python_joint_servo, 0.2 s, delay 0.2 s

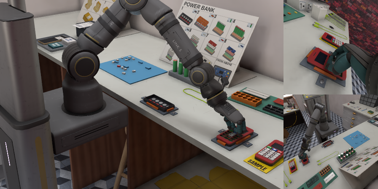R joints 16 38 -40 110 28 4 32, 360 -408 17, 27 -3 -96, -10 -99 0, 0, tips 15 34 90, 16 43 91, 6 36 59. Torso joints 507. Base. Camera -506 -1001 640, 57 70 -44, 77 -63 0
arm.servo_j([0.283, 0.669, -0.690, 1.915, 0.491, 0.078, 0.562])
arm.gripper.move(0.000)
arm.move_thumb(0.015, 0.034, 0.090)
arm.move_index(0.016, 0.043, 0.091)
arm.move_middle(0.006, 0.036, 0.059)
torso.move(0.507)
base.move(0.000, 0.000, 0.000)

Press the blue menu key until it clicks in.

arm.servo_j([0.296, 0.682, -0.674, 1.913, 0.494, 0.068, 0.561])
arm.move_thumb(0.016, 0.042, 0.087)
arm.move_index(0.017, 0.034, 0.087)
arm.move_middle(0.006, 0.036, 0.055)
